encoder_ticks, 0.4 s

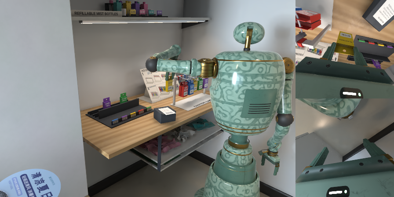R joints -18 -1 17 60 22 -42 66, 87 -311 468, 0 0 -100, 98 18 0, 110. L joints 98 78 -79 123 129 -123 125, 403 386 1073, 13 12 -98, -64 77 1, 54. Torso joints 340. Base. Camera -1255 706 1500, 94 -9 -33, -9 -100 1
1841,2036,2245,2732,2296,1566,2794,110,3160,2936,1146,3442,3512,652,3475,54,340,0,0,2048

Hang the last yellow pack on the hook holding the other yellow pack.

1841,2036,2245,2731,2297,1566,2794,110,3150,2812,1105,3539,3486,675,3681,45,340,0,0,2048
